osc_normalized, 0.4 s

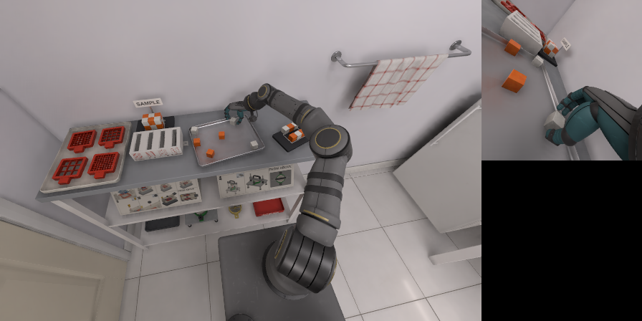R 648 63 26, 12 17 -98, 59 78 20, 38, tips 12 14 104, 18 65 106, 3 64 105. Base. Camera 12 145 596, 58 -11 -81, -18 -98 0

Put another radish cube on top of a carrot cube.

[0.000, 0.000, 0.000, 0.000, 0.000, 0.000, 0.32, -0.001, 0.033, 0.000, 0.000, -0.038, 0.000, 0.000, -0.032, 0.000, 0.000, 0.000, 0.000]
